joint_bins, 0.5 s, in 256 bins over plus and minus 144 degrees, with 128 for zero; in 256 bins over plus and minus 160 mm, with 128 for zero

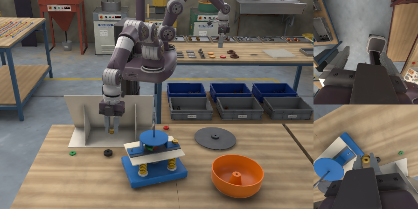R joints 95 44 18 63 1 47 -9, 18 -727 223, 0 -14 -99, -100 -7 1, 25. L joints 18 17 1 112 0 50 -18, 399 300 333, 0 0 -100, 0 -100 0, 94. Torso joints 839. Base. Camera 443 -1801 914, -19 87 -45, 97 22 2

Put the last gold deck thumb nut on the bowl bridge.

125 130 127 126 128 131 99 0 128 128 128 128 128 128 128 255 128 128 128 128
